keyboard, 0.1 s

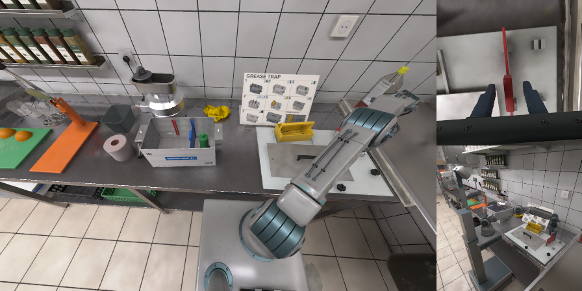R 720 590 510, 1 99 15, 100 0 -6, 44. Base. Head 3 54. Camera 706, 0 81 58, 100 0 0

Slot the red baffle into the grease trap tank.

> x40
